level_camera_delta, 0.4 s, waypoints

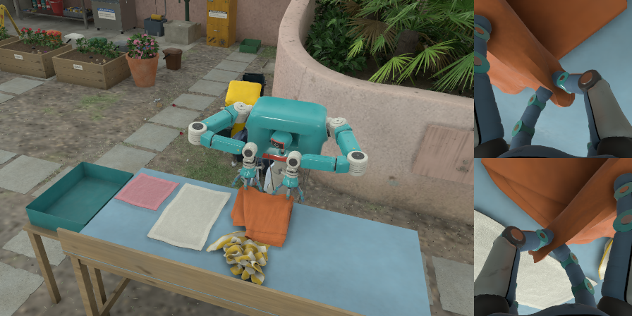R 112 1157 1515, 0 99 -13, -29 -13 -95, 2, tips 0 -8 121, 76 0 122, 0 7 119, -75 0 122. L 320 1155 1448, -3 99 -12, 25 13 96, 1, tips 0 7 121, 76 0 121, 0 -8 120, -75 0 122. Base. Camera 2095, 3 54 84, 100 -5 0

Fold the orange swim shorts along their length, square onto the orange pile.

R507526529488501504498t500517488i500500500m500477483r500500500 L510527527488500503499t500481486i500500500m500524481r500500500 B500500500
